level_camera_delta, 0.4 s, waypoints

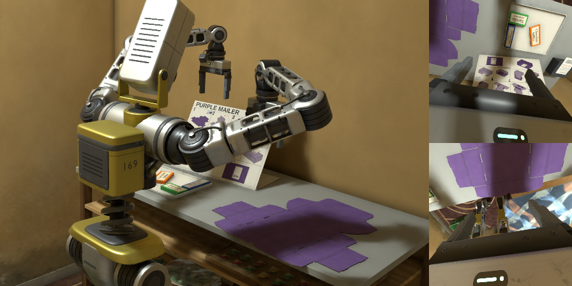R 170 454 1640, 0 100 0, 72 0 -70, 110. L 16 392 2014, 0 100 0, -72 0 70, 110. Base. Camera 768, 1 28 96, 100 -5 0

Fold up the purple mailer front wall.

R500500500500500500500 L499500501500500500500 B499500414
